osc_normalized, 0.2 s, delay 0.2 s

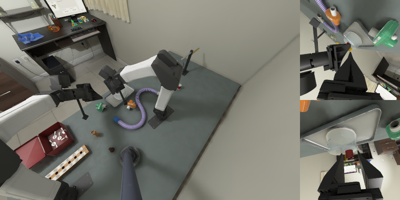R 386 -171 77, 66 1 -75, -1 100 1, 42. L 368 -57 120, 8 -82 -56, 76 41 -50, 0. Camera -107 -47 633, 42 -37 -83, -66 -75 0

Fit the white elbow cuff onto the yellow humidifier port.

[-0.060, -0.055, 0.041, 0.097, 0.052, -0.176, -0.13, 0.000, 0.000, 0.000, 0.000, 0.000, 0.000, 1.00]
